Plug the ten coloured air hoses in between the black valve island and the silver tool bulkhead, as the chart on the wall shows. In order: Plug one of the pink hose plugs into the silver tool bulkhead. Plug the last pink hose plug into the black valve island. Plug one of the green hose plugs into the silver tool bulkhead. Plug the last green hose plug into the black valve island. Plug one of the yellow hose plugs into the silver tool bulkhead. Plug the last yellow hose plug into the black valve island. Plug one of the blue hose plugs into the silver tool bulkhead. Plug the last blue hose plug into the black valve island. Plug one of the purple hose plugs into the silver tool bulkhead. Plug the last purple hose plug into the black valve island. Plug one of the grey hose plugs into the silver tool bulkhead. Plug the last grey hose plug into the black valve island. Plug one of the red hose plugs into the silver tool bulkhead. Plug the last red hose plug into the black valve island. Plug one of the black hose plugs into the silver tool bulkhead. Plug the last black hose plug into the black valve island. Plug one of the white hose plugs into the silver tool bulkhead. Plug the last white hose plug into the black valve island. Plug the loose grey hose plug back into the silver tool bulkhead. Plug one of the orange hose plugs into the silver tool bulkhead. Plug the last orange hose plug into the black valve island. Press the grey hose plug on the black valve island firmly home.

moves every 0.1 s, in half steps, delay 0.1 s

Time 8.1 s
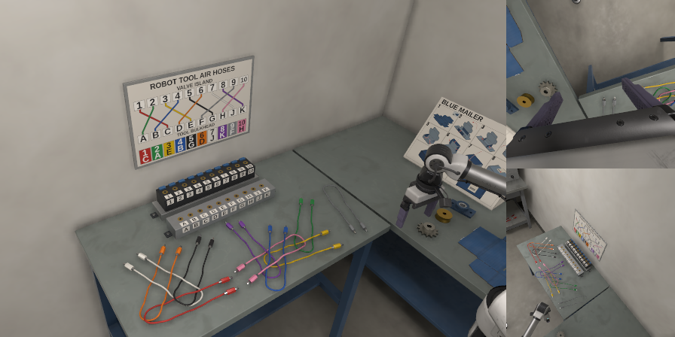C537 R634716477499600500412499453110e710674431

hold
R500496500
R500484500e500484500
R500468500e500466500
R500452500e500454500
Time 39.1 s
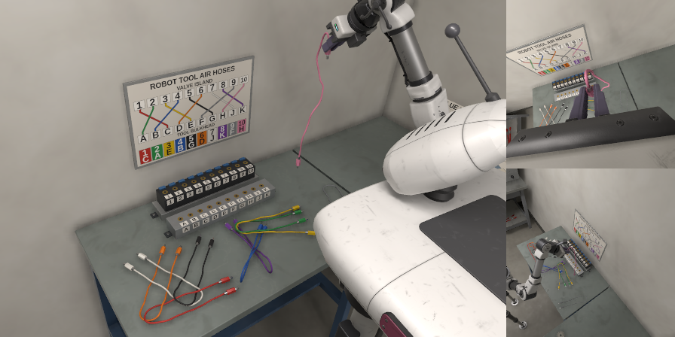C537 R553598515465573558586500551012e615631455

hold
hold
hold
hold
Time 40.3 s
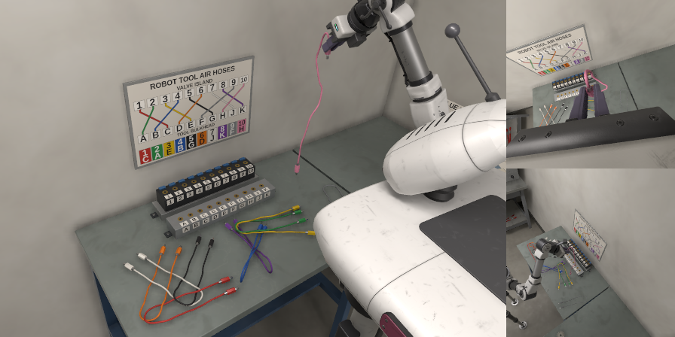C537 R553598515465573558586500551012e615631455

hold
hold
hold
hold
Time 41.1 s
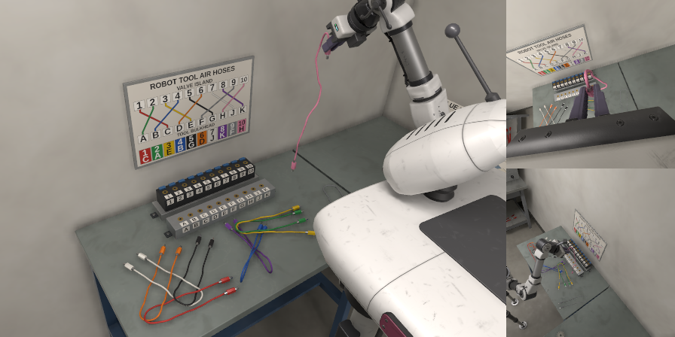C537 R553598515465573558586500551012e615631455

hold
hold
hold
hold
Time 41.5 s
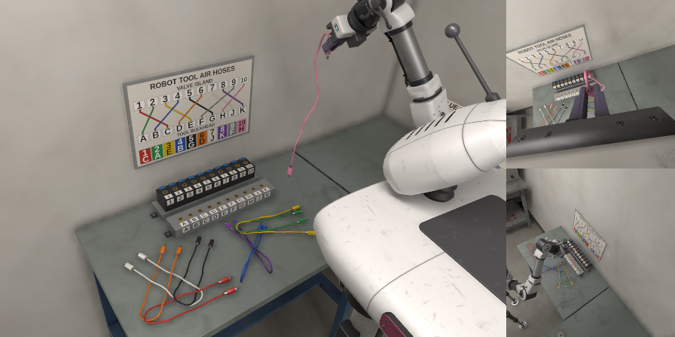C537 R553598515465573558586500551012e615631455

hold
hold
hold
hold
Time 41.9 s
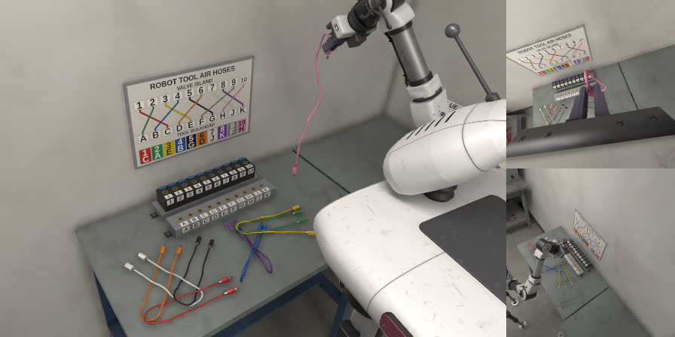C537 R553598515465573558586500551012e615631455

hold
hold
hold
hold
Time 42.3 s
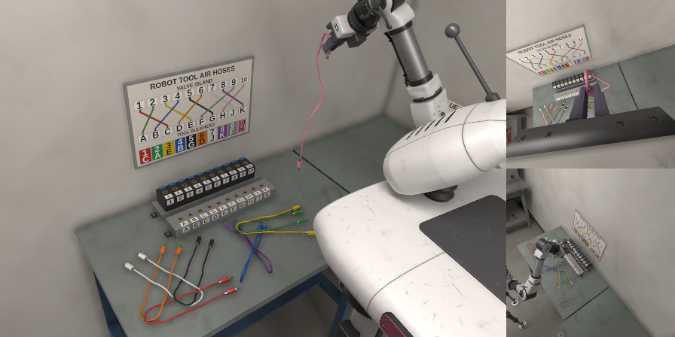C537 R553598515465573558586500551012e615631455

hold
hold
hold
hold
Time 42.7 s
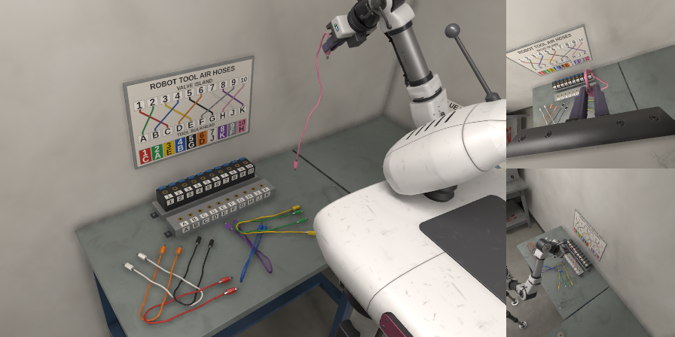C537 R553598515465573558586500551012e615631455

hold
hold
hold
R503516482
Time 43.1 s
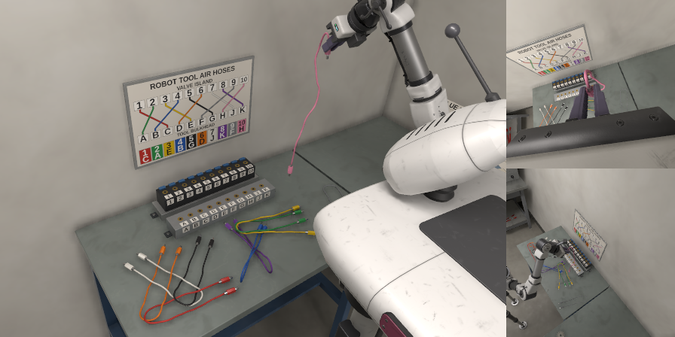C537 R553598515465573558586500551012e615631455

R504534462
R507556440e550548499
R506572422e565550482
R507584407e578544460
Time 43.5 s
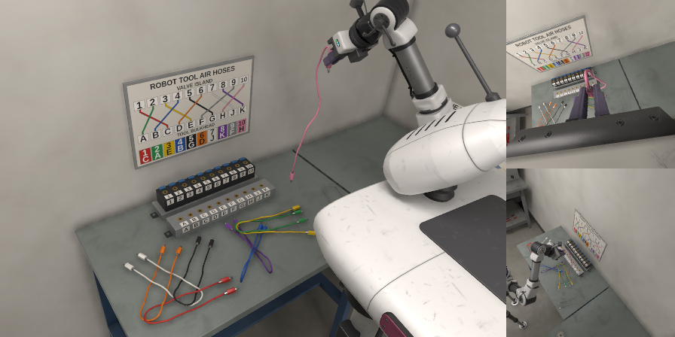C537 R554607506465573559586500551012e622636454

R508588401e584534435
R508592399e575538438
R506592401e563544446
R505592406e559538437
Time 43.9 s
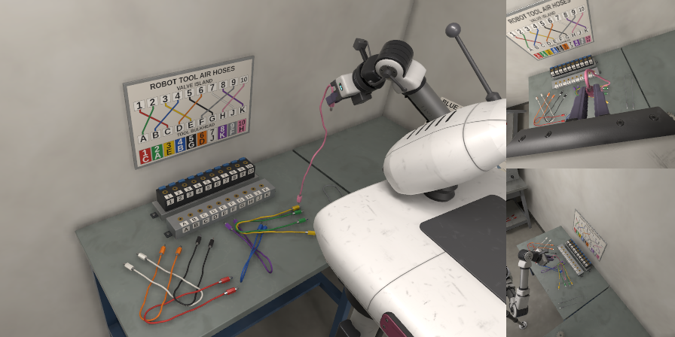C537 R556625485465573559586500551012e638645443

R503592416e551536441
R493594446
R479598483498498500500
R463598526
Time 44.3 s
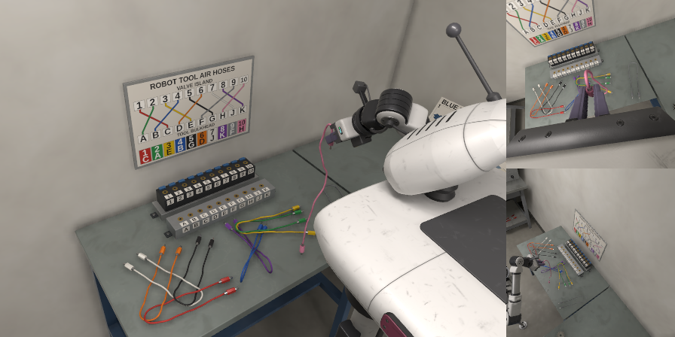C537 R555645471465573559586500551012e649654433

R451594555500498500500
R440582576500496500500
R435570586
R429558594
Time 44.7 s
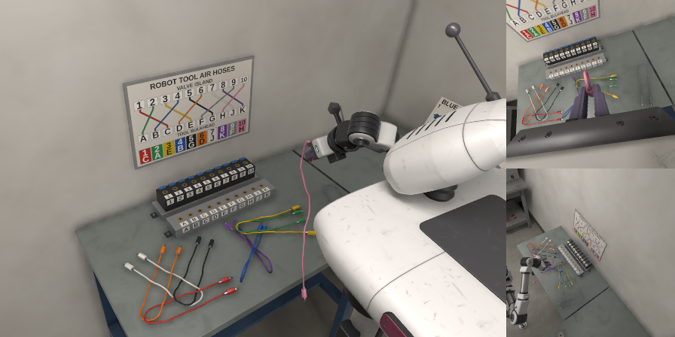C537 R544664483464574557585500553012e647660440

R427554596502498502500e448508571
R429558596502496502500
R433568594
R437576588502498500500
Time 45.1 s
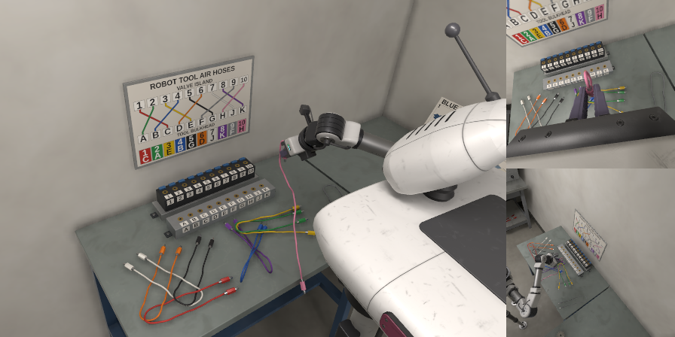C537 R529677503463574556584501555012e637662454

R439584584502498500500
R444592579502498500500
R450598573502498500500
R456604565502496502500
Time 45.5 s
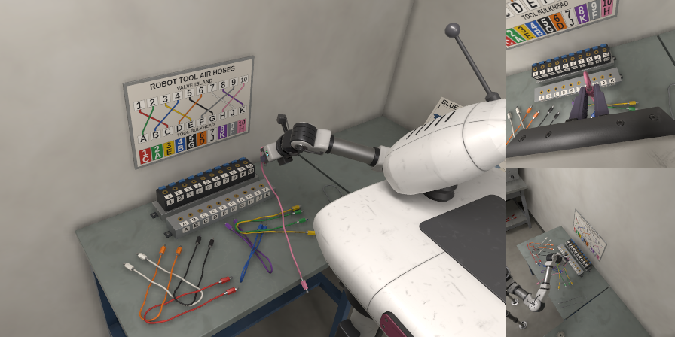C537 R517695519462574556583500556012e627669465

R459610560504496502500
R461606560508498506500
R461598560512498507500
R467584550512498507500
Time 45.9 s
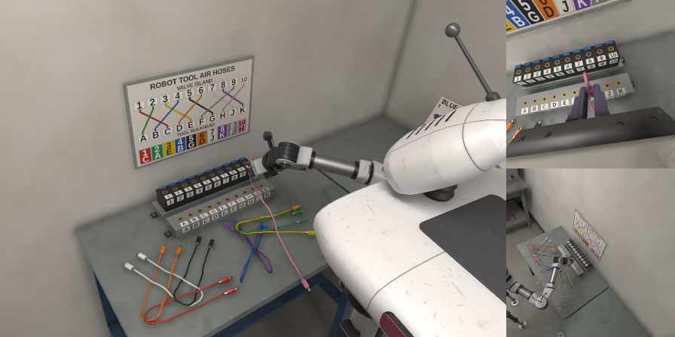C537 R507717531459571558582501558012e619682472

R478570537512498507500
R487552521
R497536510504500504500
R498516504
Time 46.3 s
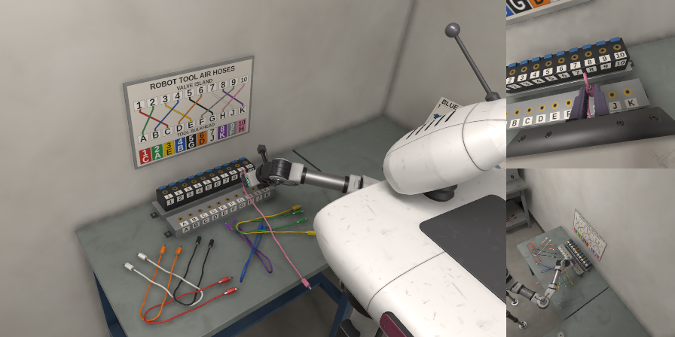C537 R503731537455565561581500559012e616695473

hold
hold
hold
hold
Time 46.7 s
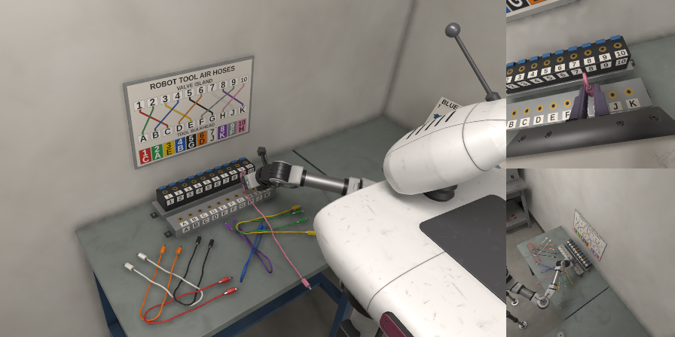C537 R503732538455564562581501559012e616696473

hold
R502500502
hold
hold
hold
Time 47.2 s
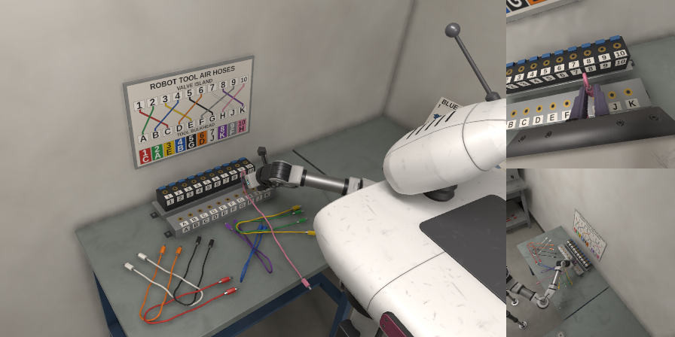C537 R503732538455564562581501559012e616696473

hold
R502514504502500502500
R502528506504500504500
R502536506
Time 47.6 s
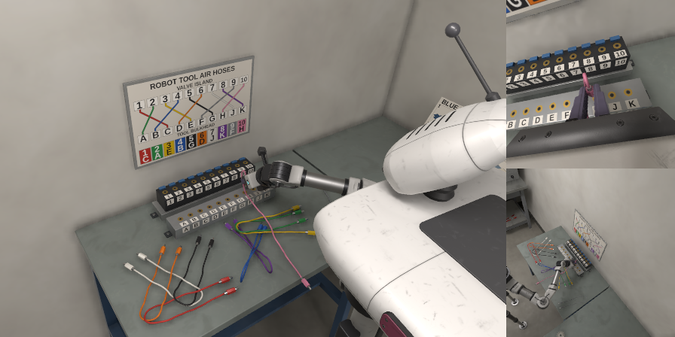C537 R503733538454564562581501559012e616697472

R502536502
R500534500
R500528500
R500516500e498504500
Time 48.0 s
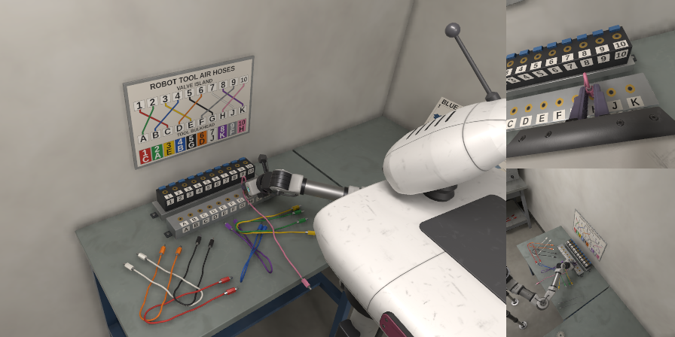C537 R504740539454562563581501559012e616703471

R500512500e498496502
hold
hold
hold
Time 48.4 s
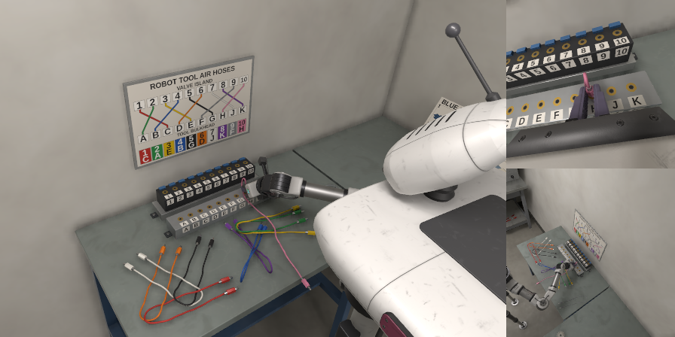C537 R504742539453562563581501559012e616703471

R500518500
R500528500
R500536500
R500540500
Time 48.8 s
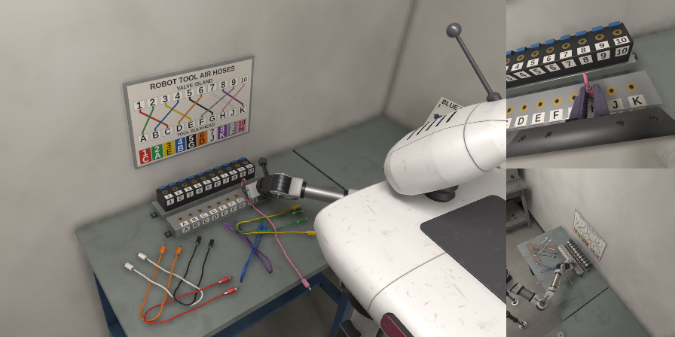C537 R504742539453561564581501559012e616705470

R500534500
hold
hold
R500516500
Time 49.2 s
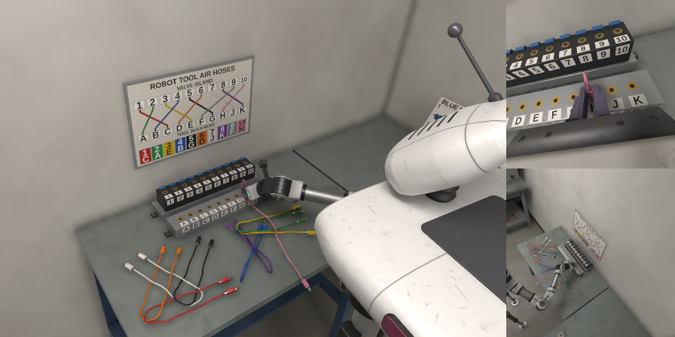C537 R504743539452560565581501559012e616706470

R500500500
R500496500
hold
hold
